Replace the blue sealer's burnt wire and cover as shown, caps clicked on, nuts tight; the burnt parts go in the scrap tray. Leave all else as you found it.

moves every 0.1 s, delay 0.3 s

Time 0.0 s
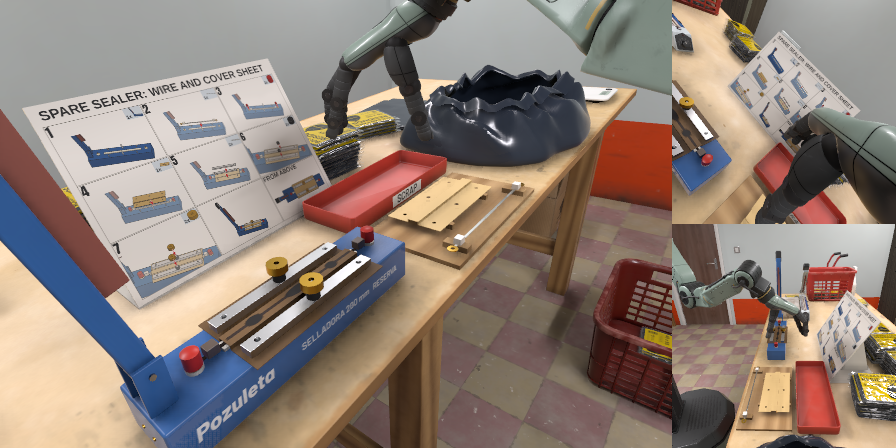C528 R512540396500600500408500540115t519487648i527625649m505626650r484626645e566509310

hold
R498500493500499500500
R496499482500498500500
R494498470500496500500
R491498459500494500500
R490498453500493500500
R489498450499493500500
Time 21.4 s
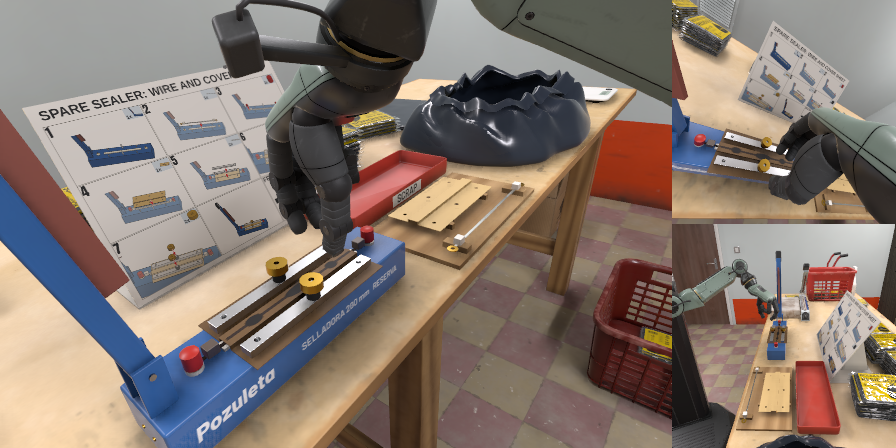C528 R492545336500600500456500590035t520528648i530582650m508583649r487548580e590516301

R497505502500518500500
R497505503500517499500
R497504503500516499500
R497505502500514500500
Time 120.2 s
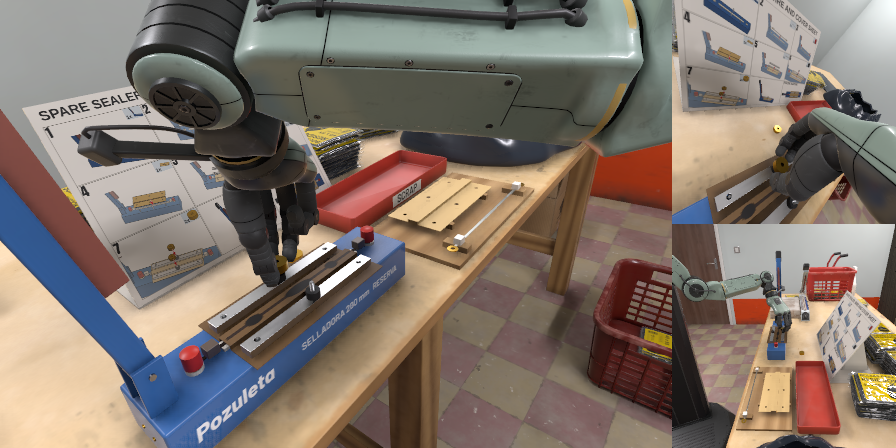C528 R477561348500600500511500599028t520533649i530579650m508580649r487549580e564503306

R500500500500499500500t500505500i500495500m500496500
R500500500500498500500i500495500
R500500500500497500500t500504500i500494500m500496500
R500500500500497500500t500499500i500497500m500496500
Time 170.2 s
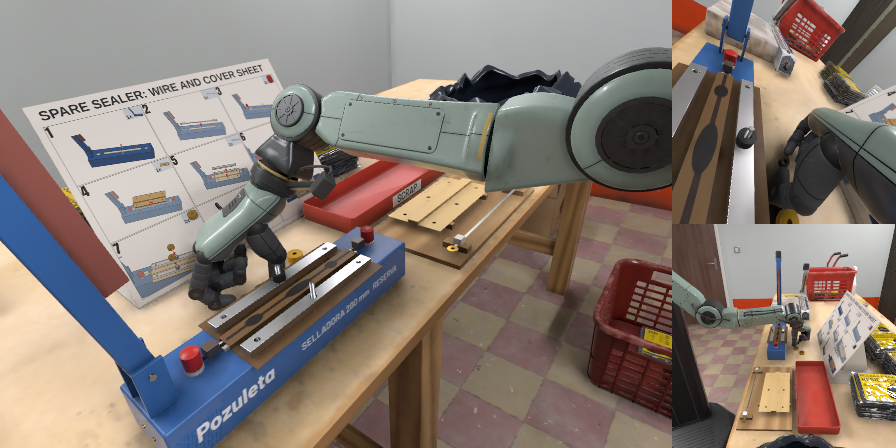C528 R462586361502600493405500470011t522534627i524576629m508552584r487549575e561525334

R501469500
hold
R500500500
hold
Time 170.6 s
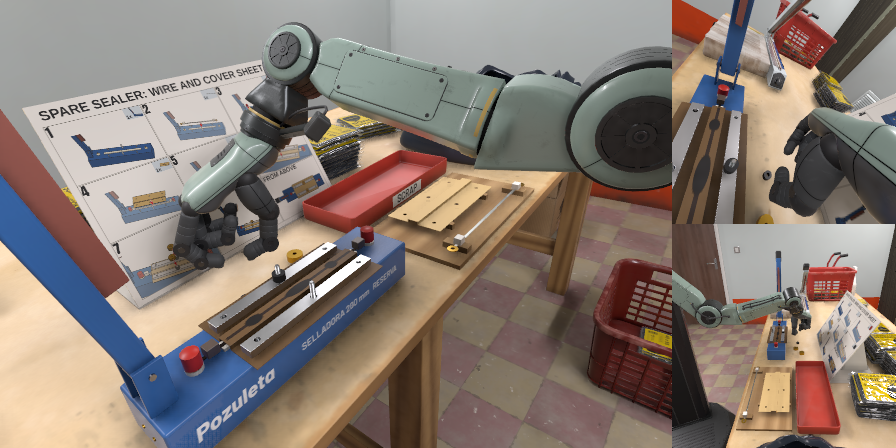C528 R462568361501600494404500470011t522535628i524578630m508552589r487548579e561525334

hold
R501493500
R502484499
R508479495500498500500
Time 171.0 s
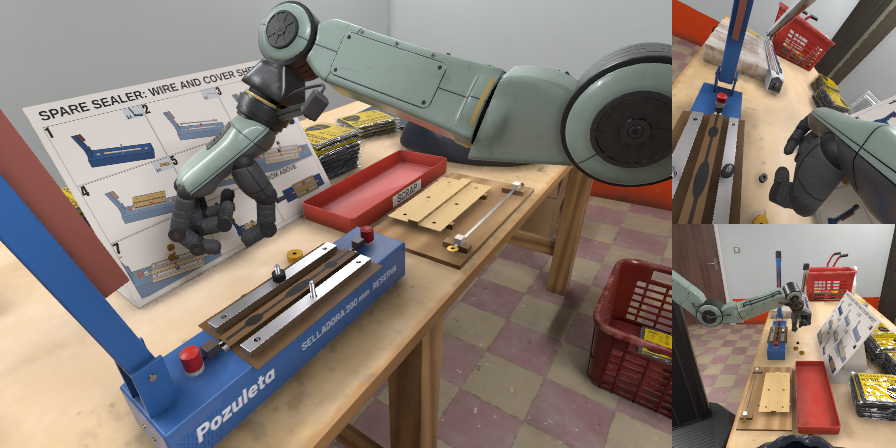C528 R462565361502600493405500470012t522535628i524578630m508552589r487549580e560524335

R517479489500496500500
R525486484500494500500
R530498480500493499500
R526509483499494499500
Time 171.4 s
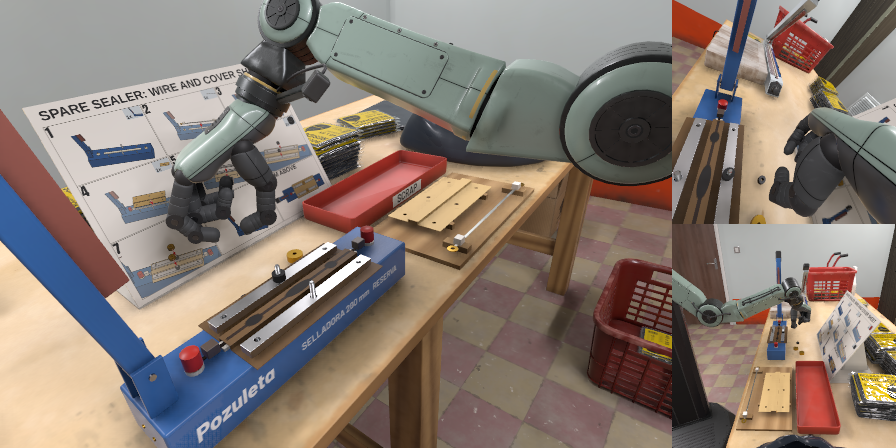C528 R463559360502600493405500469012t522535628i524578630m508552589r487549580e560524335

R514516491
R505514497
hold
hold
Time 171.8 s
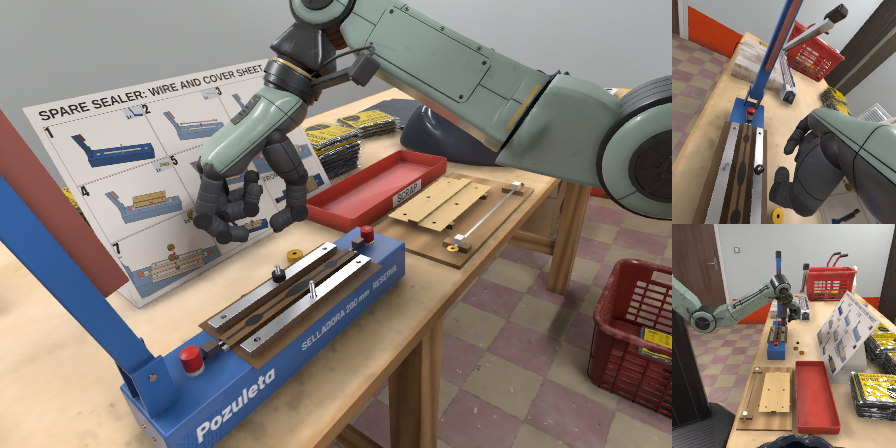C528 R474557353502600494408500461012t522535628i524578630m508552589r487549580e567531330

hold
hold
hold
hold
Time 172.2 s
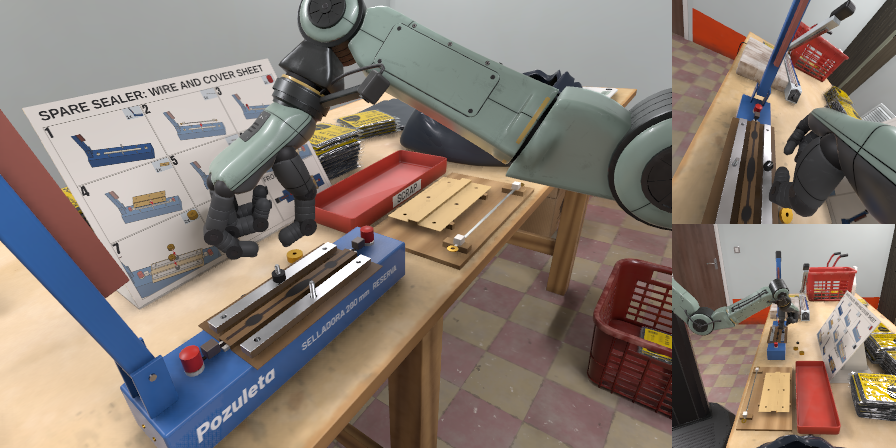C528 R475561352503600493408500460012t522535628i524578630m508552589r487549580e569532330

R502507496500499500500
R504513492
R504514493
R502512496
R501512498
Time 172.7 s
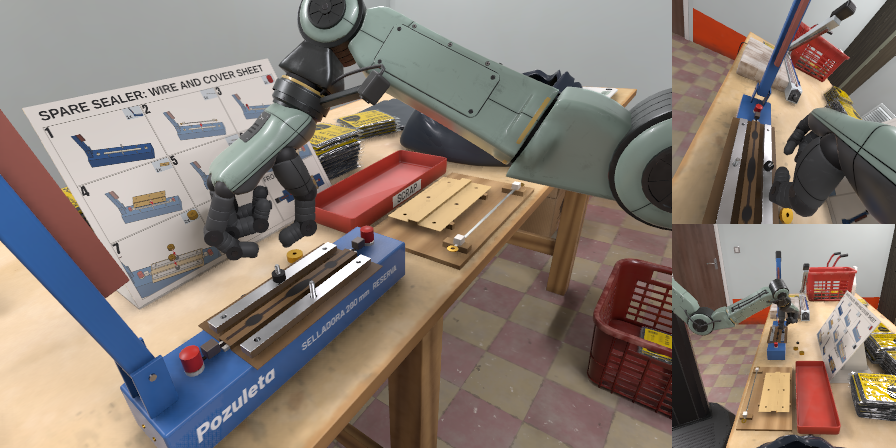C528 R476562351503600493408500460012t522535628i524578630m508552589r487549580e569533329

R500511499
R500507500
hold
hold
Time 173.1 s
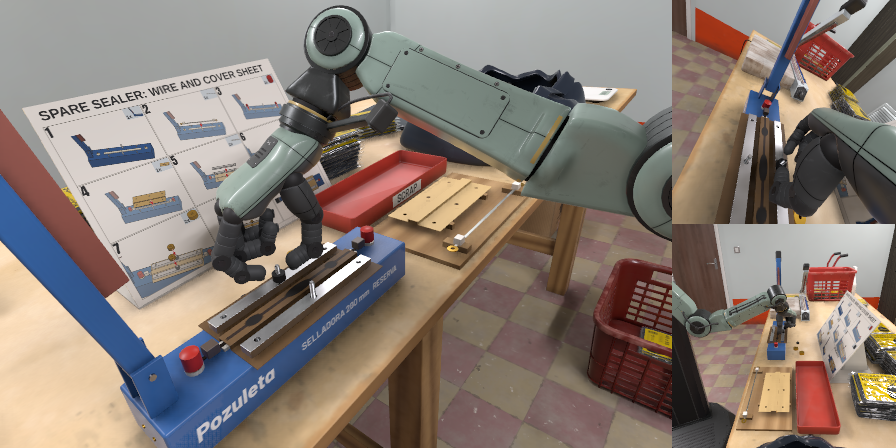C528 R477568349503600493409500460012t522535628i524578630m508552589r487549580e572535327

hold
Rt500503501i500497501
Rt500505501i500496501
Rt500504500i500496500
Ri500495500
Rt500501500i501495500
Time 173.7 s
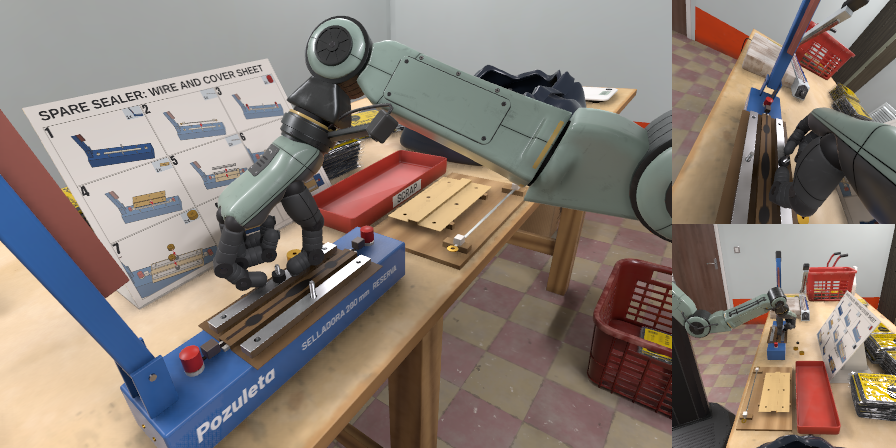C528 R477569349503600493409500460011t522535628i524578630m508552589r487549580e572535327

Rt500501500
Rt500502500i501495500
Rt500499499i500499499
Rt500501498i500498498m500500497r500500497
